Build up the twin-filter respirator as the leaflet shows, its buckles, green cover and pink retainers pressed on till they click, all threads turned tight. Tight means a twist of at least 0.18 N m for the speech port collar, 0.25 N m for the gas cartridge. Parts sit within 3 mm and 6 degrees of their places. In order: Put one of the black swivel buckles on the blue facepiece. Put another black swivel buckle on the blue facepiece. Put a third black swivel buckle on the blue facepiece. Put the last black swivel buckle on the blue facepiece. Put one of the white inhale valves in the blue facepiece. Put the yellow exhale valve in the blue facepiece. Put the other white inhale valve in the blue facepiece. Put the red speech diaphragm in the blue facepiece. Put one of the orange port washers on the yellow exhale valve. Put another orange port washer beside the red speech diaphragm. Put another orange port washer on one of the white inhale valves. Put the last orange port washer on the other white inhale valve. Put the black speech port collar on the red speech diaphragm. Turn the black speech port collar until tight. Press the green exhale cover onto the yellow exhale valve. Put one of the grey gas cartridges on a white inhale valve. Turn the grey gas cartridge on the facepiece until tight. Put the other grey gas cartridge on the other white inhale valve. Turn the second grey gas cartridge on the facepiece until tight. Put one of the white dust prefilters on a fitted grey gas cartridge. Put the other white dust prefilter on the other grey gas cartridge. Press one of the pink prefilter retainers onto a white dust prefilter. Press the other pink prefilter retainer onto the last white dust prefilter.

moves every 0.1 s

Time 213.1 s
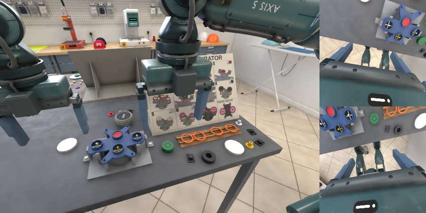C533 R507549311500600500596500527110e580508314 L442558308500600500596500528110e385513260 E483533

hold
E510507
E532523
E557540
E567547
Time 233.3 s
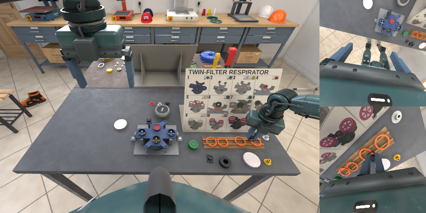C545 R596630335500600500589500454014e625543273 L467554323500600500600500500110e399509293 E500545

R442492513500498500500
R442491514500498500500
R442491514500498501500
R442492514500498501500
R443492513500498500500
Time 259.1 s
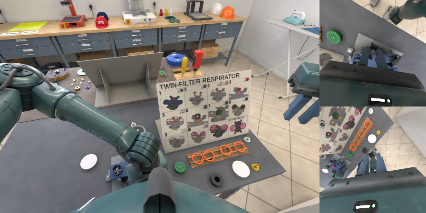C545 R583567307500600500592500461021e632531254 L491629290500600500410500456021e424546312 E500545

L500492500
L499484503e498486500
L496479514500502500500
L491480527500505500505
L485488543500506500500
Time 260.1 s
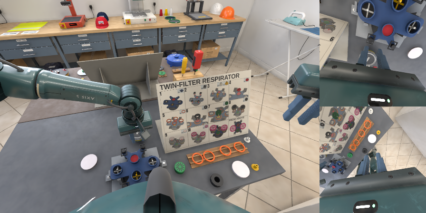C545 R583567307500600500592500461021e632531254 L478622329500600500404500472026e411538308 E500545

L480505557500508500500e500506501
L480505556500507500500e505506502
L481507554501507500500
L482510551501507500500
L486515538501506500500
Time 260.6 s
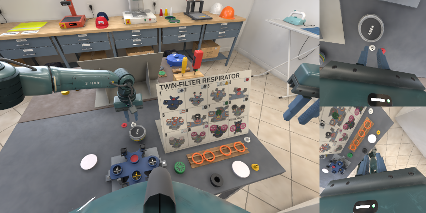C545 R583567307500600500592500461021e632531254 L467626357501600499401500484026e415543310 E500545

L491518524501505500500
L497517511
L500513503
L501508500
hold
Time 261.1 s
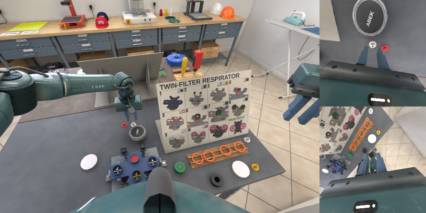C545 R583567307500600500592500461021e632531254 L466633361501600500401501487026e419548310 E500545

hold
L500500500
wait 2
L500508501
L500515502
L500518501
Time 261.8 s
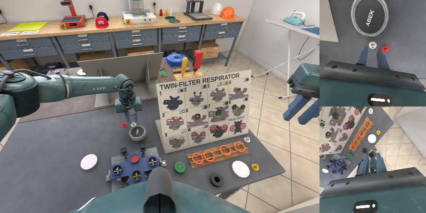C545 R583567307500600500592500461021e632531254 L466636362500600500401500487026e420550311 E500545

L500514501
L501512500
L500509500
L500506500
hold
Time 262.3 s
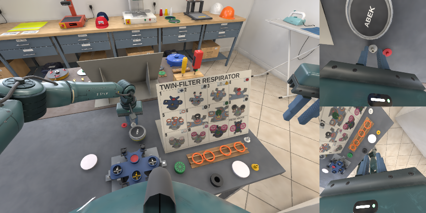C545 R583567307500600500592500461021e632531254 L466642362500600500401500487026e422554310 E500545

L500500500
L500500500500500500483
hold
L500500500
hold
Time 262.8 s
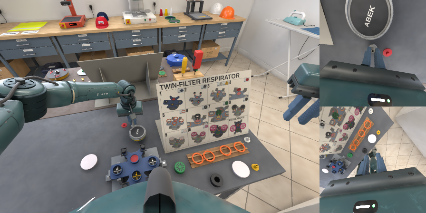C545 R583567307500600500592500461021e632531254 L466642362500600500401501487011e422554311 E500545

L500500500500500500497
hold
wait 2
L500492500
L500483499
L500470497
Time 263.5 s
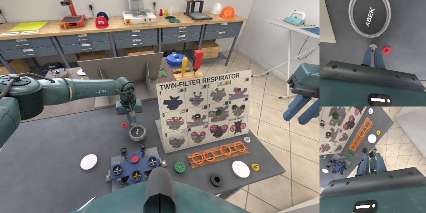C545 R583567307500600500592500461021e632531254 L466637361500600500401500487010e421552311 E500545

L499463491
L499459479
L498464464
L496474452
L495486446e471481485
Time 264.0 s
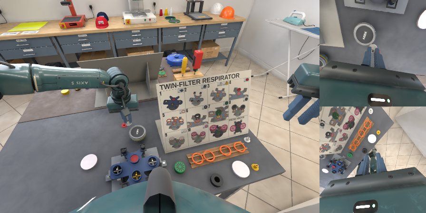C545 R583567307500600500592500461021e632531254 L465620345501600501401501487010e407539306 E500545

L496493442
L496495442
L496495442
L496496442
L496498443
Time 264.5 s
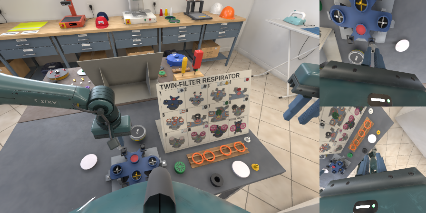C545 R583567307500600500592500461021e632531254 L463616314501600501401501487010e395534298 E500545

L496501448e490500491
L497508460
L499514475
L500517487
L500513496
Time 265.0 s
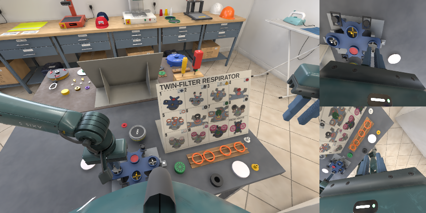C545 R583567307500600500592500461021e632531254 L462622299501600500401501487010e392538296 E500545

L500507500500500501500
L500503500
hold
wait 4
L500500501
L501501502
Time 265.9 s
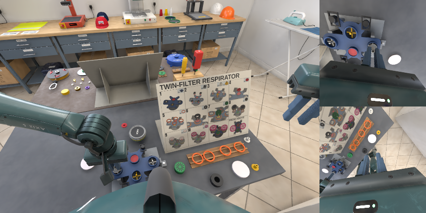C545 R583567307500600500592500461021e632531254 L462623299500600500401500487010e393539297 E500545

L501504501
L500506500
L499507500
L500507500
L500507500
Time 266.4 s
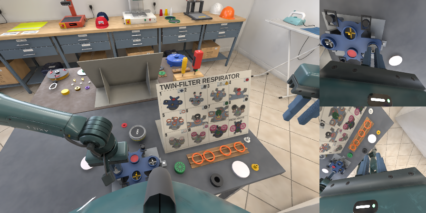C545 R583567307500600500592500461021e632531254 L462626300500600500401500487010e393540297 E500545

L500506500
hold
L500501500
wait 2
L500500500500500500508
hold
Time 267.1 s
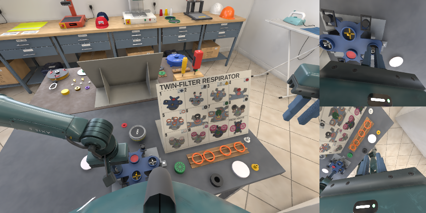C545 R583567307500600500592500461021e632531254 L462627300500600500401500487013e393541297 E500545

hold
hold
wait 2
R503511500500506500505 L500493500
R506523501500512500500 L499484500500501500500
R510538501500516500500 L495472501500507500500e490480492
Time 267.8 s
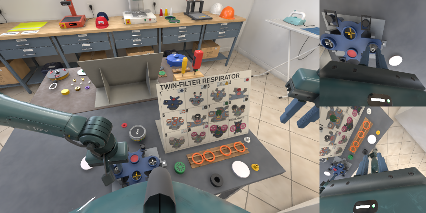C545 R584572307500600500588500453026e632533252 L462624299500600500401500488018e393540297 E500545

R512549502500518500500 L487464502500514500500e484474484
R514556501500520500500 L477460502500521500500e476475473
R515560501500522500500 L468458503499525500500e469478462
R515561502501523500500 L463457504499527500500
R515562502501522500500 L462457504500528500500
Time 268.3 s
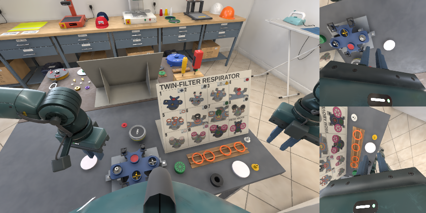C545 R591601308500600500565499424026e634539247 L449603301501600500403501525018e379528281 E500545

R514559502501520501500 L462458504500529501500
R513557502500519501500 L461458505499530501500
R509546501500515500500 L461459505499529501500
R505535501500510500500 L461459505500528501500
R502524500501505500500e499501510 L462459505500528501500
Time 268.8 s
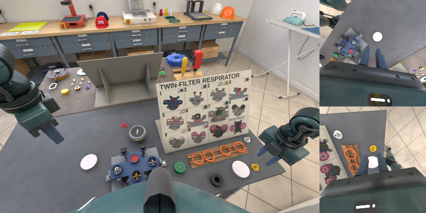C545 R597628309500600499540500408026e633542251 L429581304501600500428500570018e368529259 E500545

R500515500501502500500 L465462504499527501500
R500507500 L473471504499523500500
R500502500 L481481503500519500500
L491491501500511501500
hold
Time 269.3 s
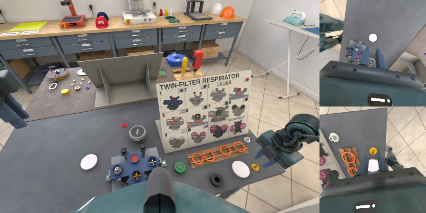C545 R597632309500600500538500407026e633542253 L416568305501600500459500591018e367531252 E500545

R500500500
hold
hold
R499508499 L499500500
R499515499
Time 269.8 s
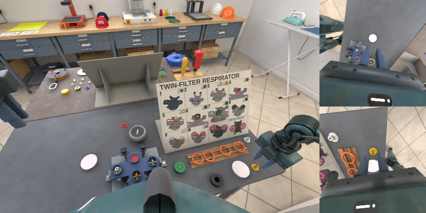C545 R597634308500600500538500408026e632542253 L416568305500600500459500591018e367531252 E500545

R500517499
R500515499
R500512499
R500510500
hold
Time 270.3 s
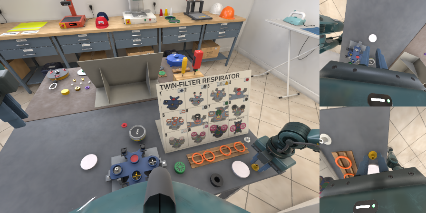C545 R597641308500600500538500408026e632544257 L416568305500600500459500591018e367531252 E500545

R500502500
hold
R500500500500500500483
hold
hold
hold
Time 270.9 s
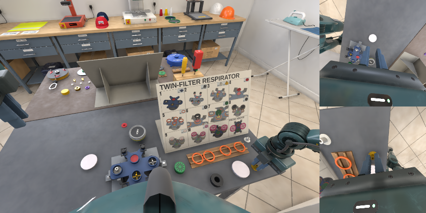C545 R597641308500600500538500408011e631544257 L416568305500600500459500591018e367531252 E500545

R500500500500500500496
hold
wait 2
R499492500
R496483500
R483479498
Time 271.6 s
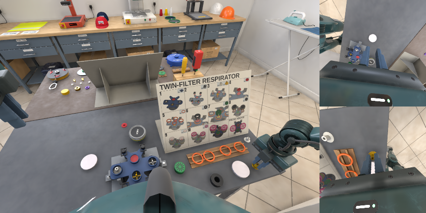C545 R595637308500600500538500407011e632543255 L416568305500600500459500591018e366531252 E500545

R467479497
R452481495e494496522
R444485494e490496532
R441488494e484497541
R439489493
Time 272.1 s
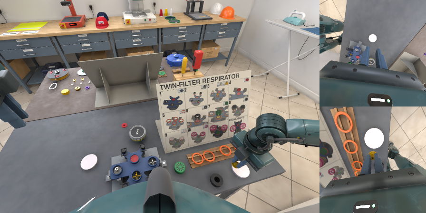C545 R568628306500600500538500408011e628542268 L416568305500600500459500591018e367531252 E500545

R439490493
R439491493
R439491493
R438490493e455502548
R440490493e450501544
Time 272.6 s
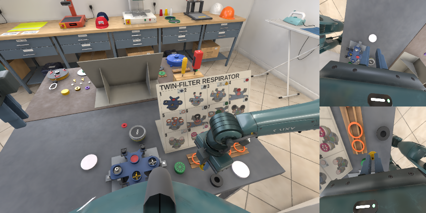C545 R536623302500600501538500408011e609544294 L416568305500600500459500591018e366531252 E500545

R440490494e445503539
R440491494e443505533
R438490493e440502529
R439491493
R439492494 L500500500
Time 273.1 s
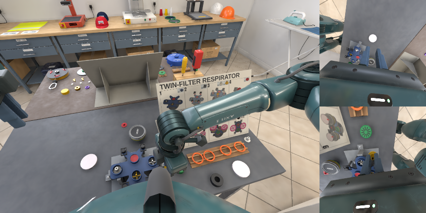C545 R504618299500600501538500407011e578544311 L416567305500600500459500591018e367531252 E500545

R440493494
R444497494
R456504495
R470511496
R486513499
